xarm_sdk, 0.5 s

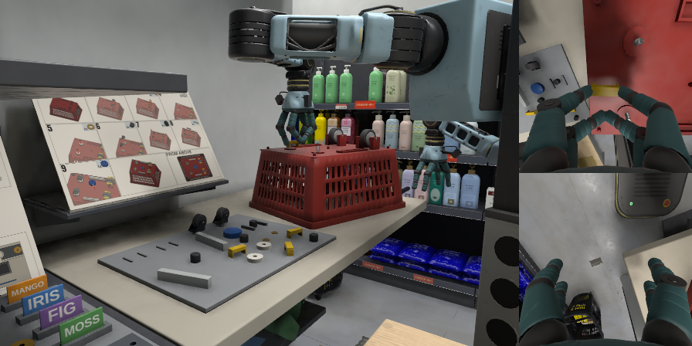R 334 -301 47, 0 0 -100, 0 100 0, 112, tips 19 -66 131, 19 66 131, -19 66 131, -19 -66 131. L 406 214 214, 0 0 -100, 7 -100 0, 30, tips 18 23 130, 19 -23 131, -19 -5 125, -19 5 125. Base. Camera -444 859 303, 84 -52 -17, -52 -85 0
right.set_servo_cartesian([333.6, -301.2, 46.6, -180.0, -0.1, 180.0])
right.set_gripper_position(850)
right.move_thumb(18.6, -65.8, 131.2)
right.move_index(18.6, 65.7, 131.2)
right.move_middle(-18.6, 65.7, 131.2)
right.move_ring(-18.6, -65.7, 131.2)
left.set_servo_cartesian([406.0, 214.4, 214.1, 179.8, -0.1, 3.9])
left.set_gripper_position(227)
left.move_thumb(18.0, 22.6, 129.5)
left.move_index(18.6, -23.4, 130.8)
left.move_middle(-18.6, -4.8, 124.8)
left.move_ring(-18.6, 5.1, 124.8)
base.move(0.0, 0.0, 0.0)

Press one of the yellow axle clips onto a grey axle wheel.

right.set_servo_cartesian([333.9, -301.8, 46.2, -180.0, -0.1, 180.0])
left.set_servo_cartesian([431.5, 109.2, 267.9, 180.3, -0.2, 3.9])
left.set_gripper_position(116)
left.move_thumb(18.1, -7.6, 115.9)
left.move_index(18.6, 20.9, 104.6)
left.move_middle(-18.6, 17.9, 109.3)
left.move_ring(-18.6, -17.7, 109.3)
base.move(0.0, 0.3, 0.0)
